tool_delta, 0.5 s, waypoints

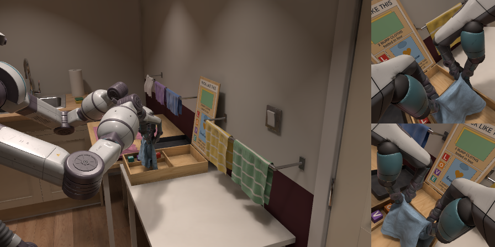R -174 540 1406, -3 98 17, 76 -9 65, 0, tips 22 45 153, 29 64 155, 5 62 154. L -210 537 1494, 10 99 -14, -100 10 0, 0, tips 20 -44 154, 26 -65 155, 6 -64 154. Base. Camera 1543, 0 31 95, 100 1 0

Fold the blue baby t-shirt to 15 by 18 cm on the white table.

R488513446504501501500t503528489i500478490m501491495 L517476450496502499500t504470488i503523490m501510495 B500500500
